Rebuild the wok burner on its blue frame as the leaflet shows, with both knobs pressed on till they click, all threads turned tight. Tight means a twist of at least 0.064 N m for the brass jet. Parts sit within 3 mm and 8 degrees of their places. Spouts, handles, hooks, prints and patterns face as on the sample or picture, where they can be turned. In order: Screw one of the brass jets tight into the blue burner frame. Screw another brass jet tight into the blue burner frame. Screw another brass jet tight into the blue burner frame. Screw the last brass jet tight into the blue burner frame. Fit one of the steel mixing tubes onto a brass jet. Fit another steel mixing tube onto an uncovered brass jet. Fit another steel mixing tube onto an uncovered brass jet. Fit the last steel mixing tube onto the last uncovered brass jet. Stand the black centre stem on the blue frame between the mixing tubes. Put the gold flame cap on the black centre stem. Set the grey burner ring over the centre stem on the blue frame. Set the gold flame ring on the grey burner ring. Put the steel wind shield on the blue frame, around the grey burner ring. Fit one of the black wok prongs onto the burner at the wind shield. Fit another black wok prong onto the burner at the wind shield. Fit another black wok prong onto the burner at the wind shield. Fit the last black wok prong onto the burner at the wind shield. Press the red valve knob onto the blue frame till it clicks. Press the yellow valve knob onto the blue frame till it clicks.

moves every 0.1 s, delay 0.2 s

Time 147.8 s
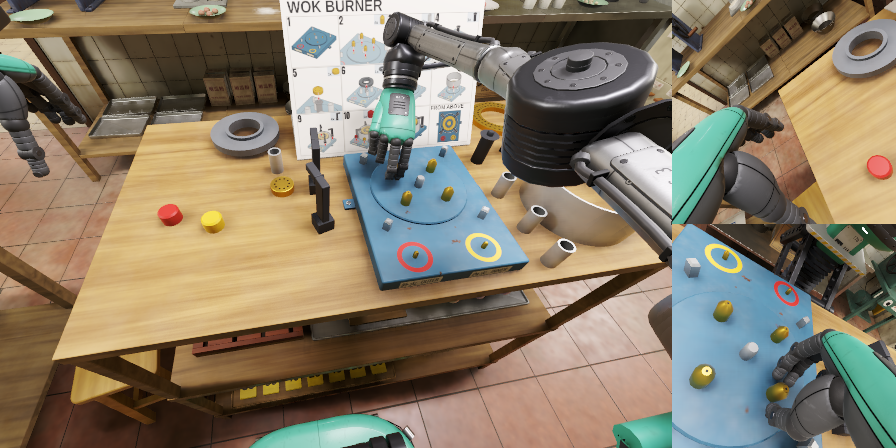C551 R530589360500600500492500400025t515527624i524567626m506567625r490540566l479539560e552533307 L405560330500600500520500402096t515512623i521394624m504394625r487393622l472396602e376529230 E490542

R501499500500484500500
R501500500500492499500
hold
R501500500500500500500
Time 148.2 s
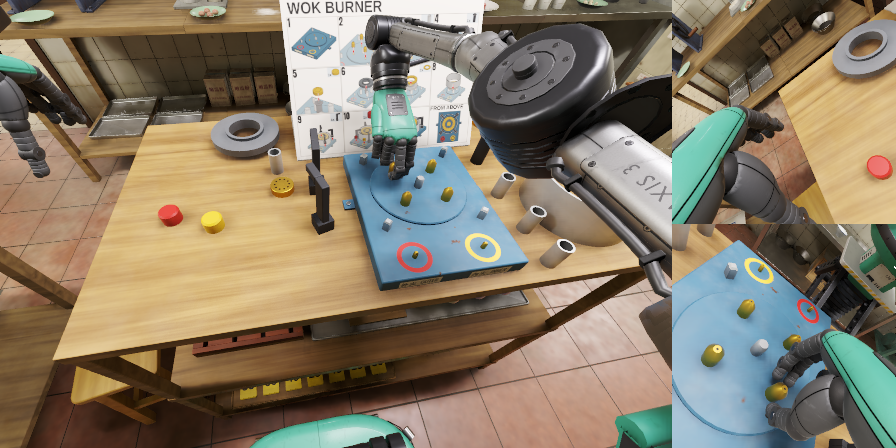C551 R530589360500600500518500402025t515527624i524567626m506567625r490540566l479539560e545531307 L405560330500600500520500402096t515512623i521394624m504394625r487393622l472396602e376529230 E490542

hold
Rt500503500i500495500m500496500
R500500500500501500500t500504500i500494500m500495500
R500500500500503500500t500504500i500494500m500495500
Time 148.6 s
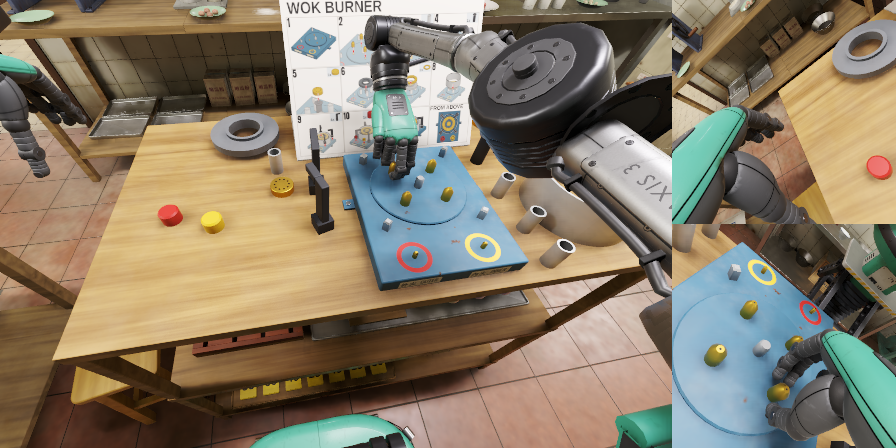C551 R530589360500600500518500402024t515527624i524567626m506566625r490540566l479539560e545531307 L405560330500600500520500402096t515512623i521394624m504394625r487393622l472396602e375529230 E490542

R499500499500506500500t500504500i500496500m500496500
R500499499500511500500m500497500
R500499500500521500500t500503501
R501500500500533499500t500505499i499496499m500497499l500500499e527500502
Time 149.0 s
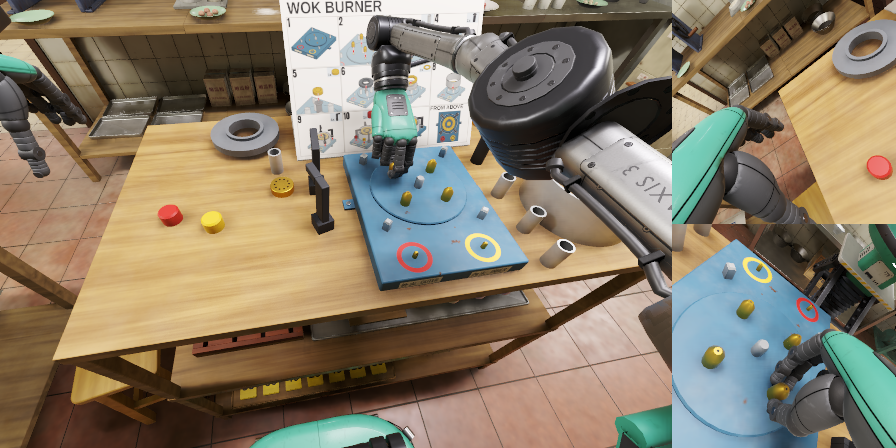C551 R530589360500600500513500401013t515531624i524560626m506560625r490540566l479539560e545531307 L405560330500600500520500402096t515512623i521394624m504394625r487393622l472396602e375529230 E490542

R501500500500545499500t501511496i498493497m500494497r500500497l500500497
R501500500500553499500l501500497
R501499500500556500500t502509497i499495498m500496498r500500497e572490490
R500499500501557500500t502510497i499494498m499495498r500500497l501501497e575496482
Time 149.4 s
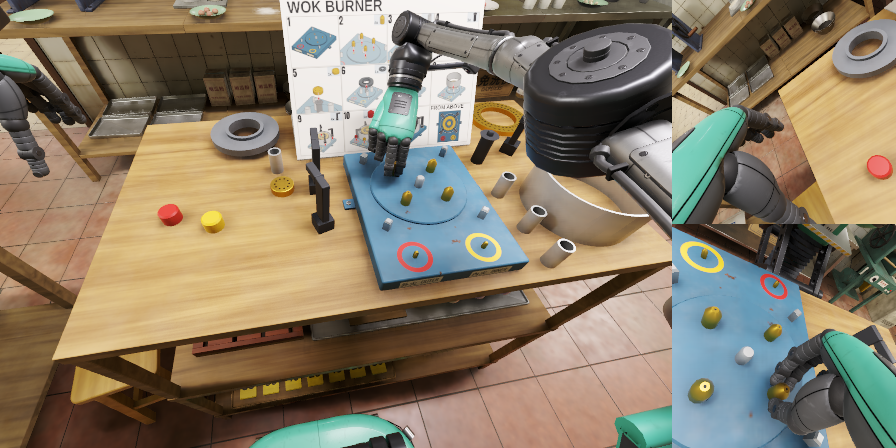C551 R531589360501600500463500407010t515533624i524559625m506559625r490540564l479539558e556530307 L405560330500600500520500402096t515512623i521394624m504394625r487393622l472396602e376529230 E490542

R500498500501558500500t503516494i498491497m499492496
R501498500501558500500t503517494r500500497l500500498
R501498499501558500500t502518494i498489497m500492497r500500497l500500498e553486470
R500498499501556500500l500500498
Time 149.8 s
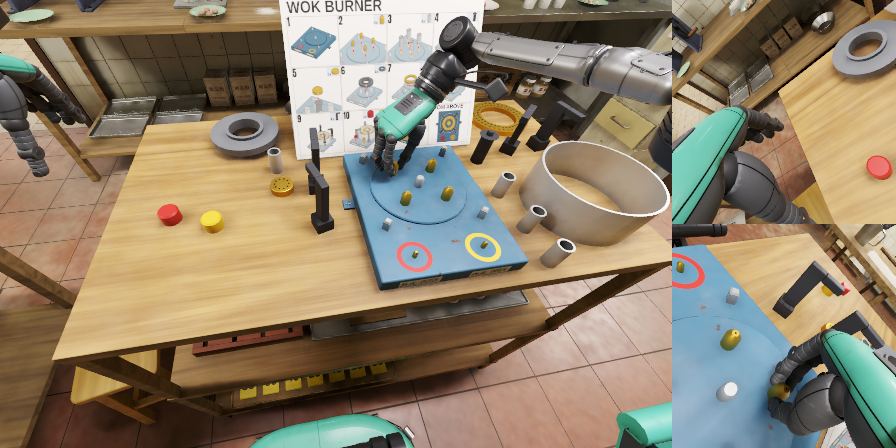C551 R531590360501600500408501461009t515534623i524559625m506559624r490540561l479540555e584527302 L405560330500600500520500402096t515512623i521394624m504394625r487393622l472396602e375529230 E490542

R500498499501552500500t502517494r500501498l500501498e530480475
R500499499500548500500t502514495i498491497m500493497
R500499499500543500500t501511497i498493498m500495498r500501498l500501499e507471487 Le500500500
R500499499500538500500t501508498i499494498m500496499r499501499l500501499
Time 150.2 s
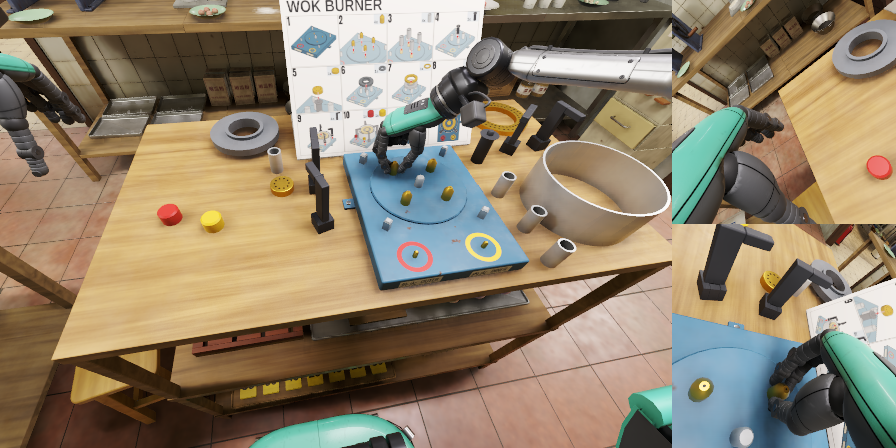C551 R531589360501600500406501535009t515534624i524558626m506558625r490540558l479540552e601521291 L405560330500600500520500402096t515512623i521394624m504394625r487393622l472396602e375529230 E490542

R500499499500535500500t501507498i499495498m500497499e496474495
R500499498500535499500t501505499i499496499m500498499r500502499e497490499
R500500498499536499500t501504499i499498499r500501500l500500501e501502500
R500499499500538499500t502503499m500498499r500501501e499511505
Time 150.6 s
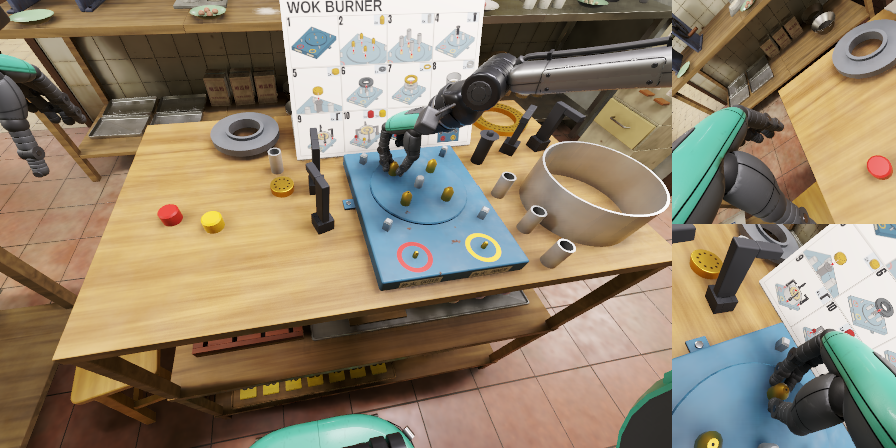C551 R531589360500600500436500577010t514533624i524558626m506559625r490541557l478541551e602511287 L405560330500600500520500402096t515512623i521394624m504394625r487393622l472396602e376529230 E490542

R500499500500542499500t502502499r500500502l501499502e496517510
R500499500500549499500t502503499i499496499m500496498r500499502l501499502
R500500499500555499500t502508498i499494498m500494498r500500501l501500501
R500499500500558498500t502513496i499492497m499492496r500501499l500501499e460495526
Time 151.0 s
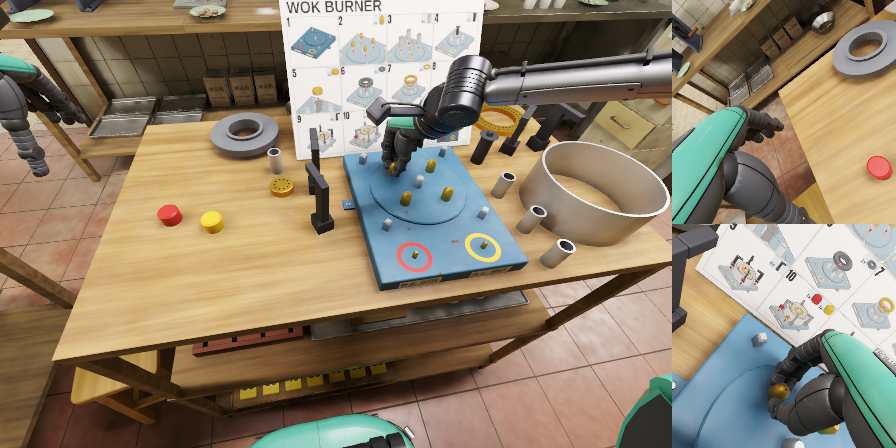C551 R530589360499600499486500599012t515532624i524559626m506560626r490542558l479541553e602514288 L405560330500600500520500402096t515512623i521394624m504394625r487393622l472396602e375529230 E490542

R500499500500558498500r500501498
R500499499499558498500m500493497l500501498e453501524
R500499499499558499500r500500498
R500499500499559499500t502513496e452507518
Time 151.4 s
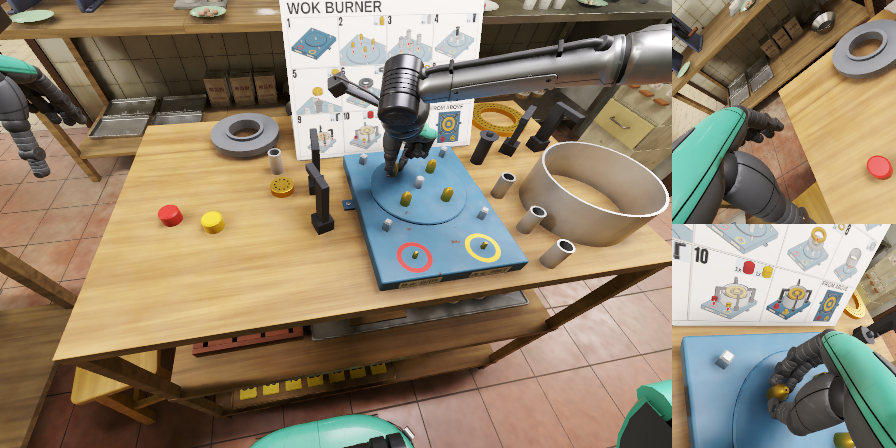C551 R530589360499600500552500586010t515533624i524558625m506559625r490543558l478541552e588514297 L405560330500600500520500402096t515512623i521394624m504394625r487393622l472396602e375529230 E490542

R500499500499559498500
R499499499499558498500e456515512
R499499500499558499500t502511497i498495499m499494498
R500499499498558500500i498496499e464518506
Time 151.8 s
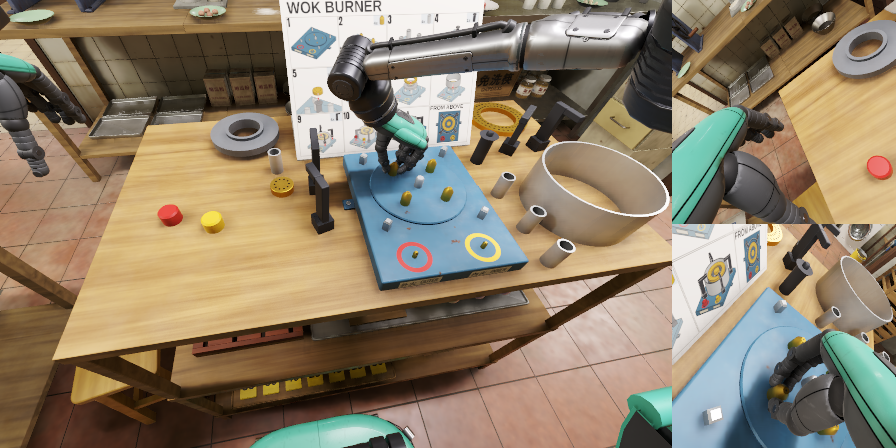C551 R530589360500600501599500512010t515533624i524557625m507559625r490543556l478542551e570517305 L405560330500600500520500402096t515512623i521394624m504394625r487393622l472396602e375529230 E490542

R500499499498550500500t503509497m499495497e469513503
R499499499499529500500t503508498m500496498
Rt503507498i500496499
Rt502507498
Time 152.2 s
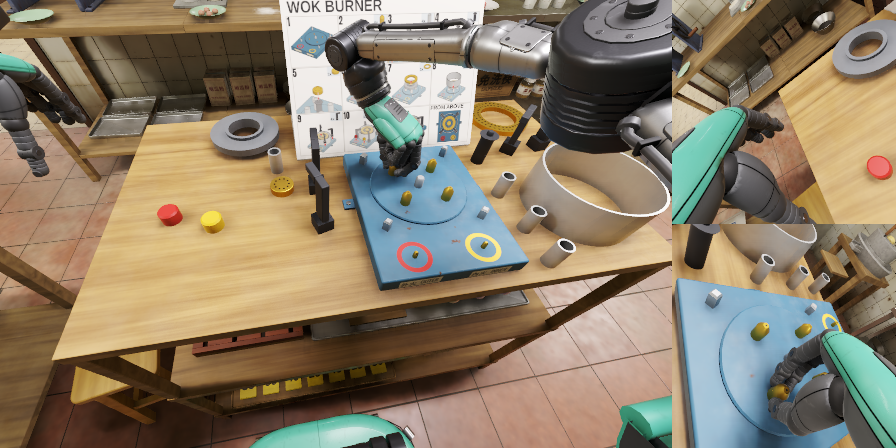C551 R530589360501600501583500444010t515533624i523558626m506559625r490543556l478542551e556523307 L405560330500600500520500402096t515512623i521394624m504394625r487393622l472396602e375529230 E490542

Ri499495498m500495497
Rt502506499i499496499m500495498
Rt501502499i500499499m500498499
R500499499499499501500t500499500i500501500m500501500
R500500499499495501500t500499500i500501500m500501500
R500500499499491501500t500498500i500502500m500502500
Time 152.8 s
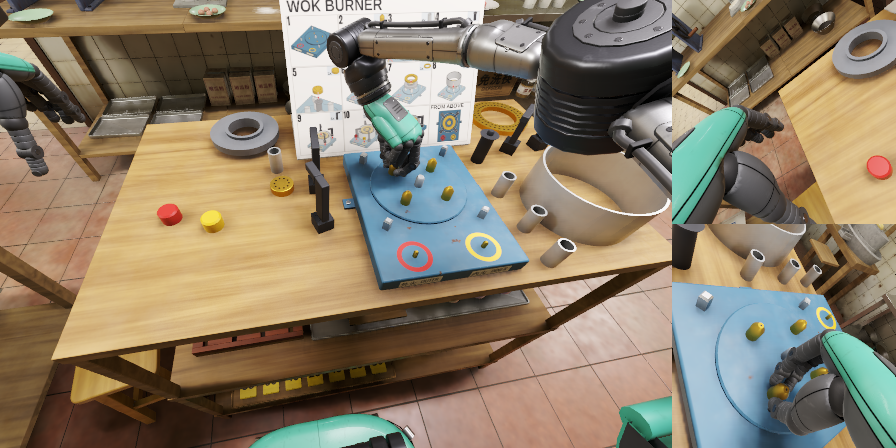C551 R530589360501600501581500441011t515533624i524559626m506560626r490543556l478542551e555524307 L405560330500600500520500402096t515512623i521394624m504394625r487393622l472396602e375529230 E490542

R500500499499482500500t500498500i500502500m500502500
R500500499499471500500t500496500i500505500m500505500r500500501
R499500499500459501500i500507500r500498503l500499501e520480496
R500500499500450501500i499505500r500498506l501498505
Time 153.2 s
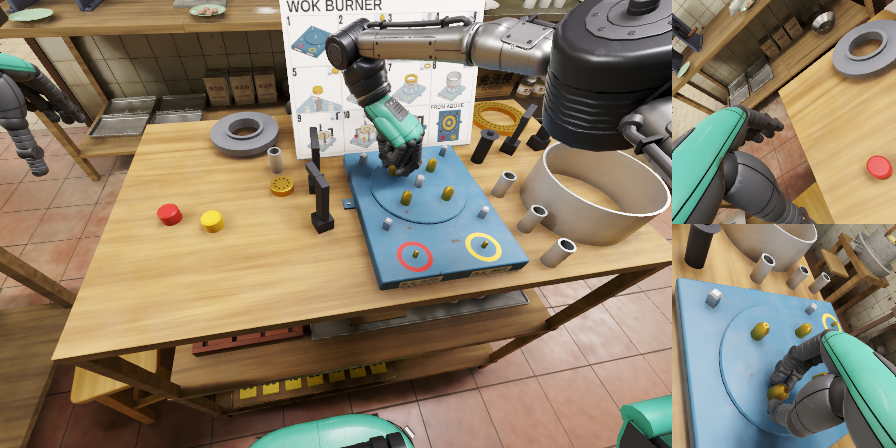C551 R530589360500600501588500452015t515531624i524561626m506562626r490543556l478542551e557522307 L405560330500600500520500402096t515512623i521394624m504394625r487393622l472396602e375529230 E490542

R500500498500445501500r500499504l500499504
R501500498500443500500l501498504e537482489
R501499499500443501500r500500502l500499504
R500500498499443501500l500499504
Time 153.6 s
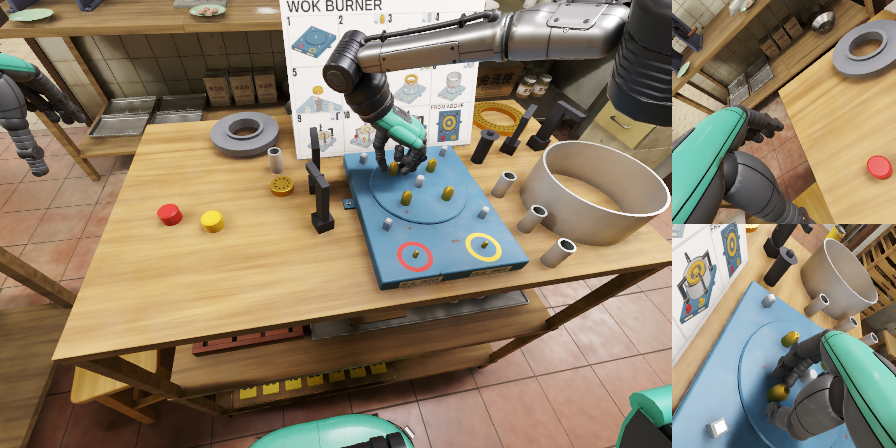C551 R530589360500600500599500516024t515528624i524567626m506567626r490541561l479540555e567514305 L405560330500600500520500402096t515512623i521394624m504394625r487393622l472396602e376529230 E490542

R500500498500444501500r500500502l500500502e549503481
R500500499500444501500r500500502l500500501
R500500500500443501500e550516476
R501500500500443501500r500500502
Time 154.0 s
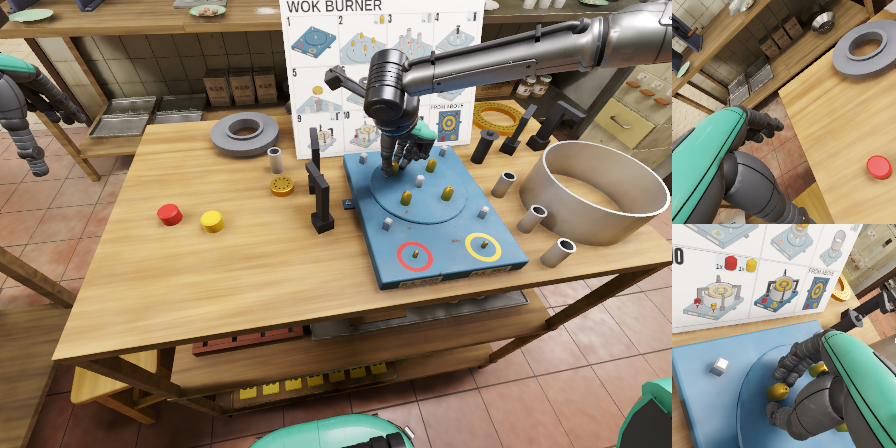C551 R530589360500600500557500582024t515528624i523567626m506567626r490541563l478539559e585511298 L405560330500600500520500402096t515512623i521394624m504394625r487393622l472396602e375529230 E490542

R501500500500448502500
R501498500500453502500
R501500500500456501500
R501500501500458501500
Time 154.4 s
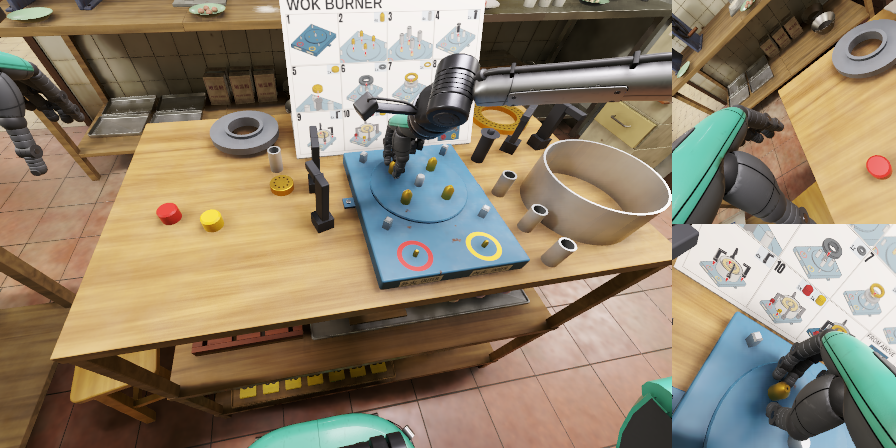C551 R530589359501600499483501599024t515528624i523567626m506567626r490541565l478539559e602516289 L405560330500600500520500402096t515512623i521394624m504394625r487393622l472396602e375529230 E490542

R501500502500460502500
R501500502500461502500e501520502
R501501501500459501500
R501500500500457501500
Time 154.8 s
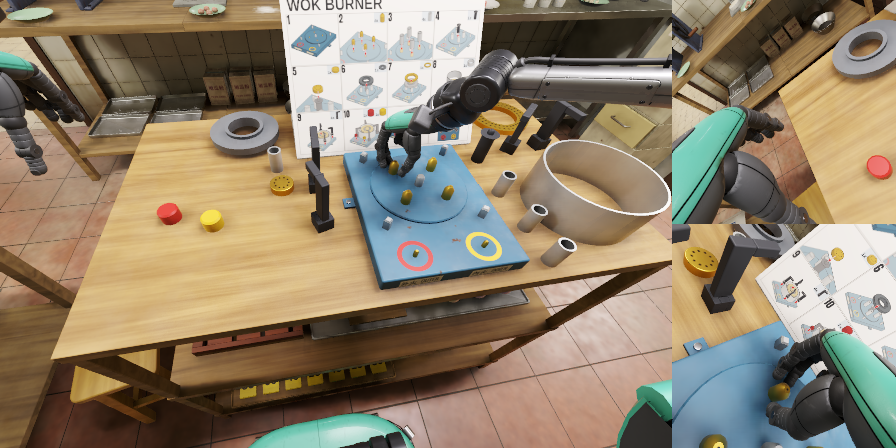C551 R531589359501600500431501572024t515528624i523567626m506567626r490541566l478539559e606520286 L405560330500600500520500402096t515512623i521394624m504394625r487393622l472396602e375529230 E490542

R500500500500452501500
R499500501500447501500
R499500501500443501500e457510531
R499500501500442501500
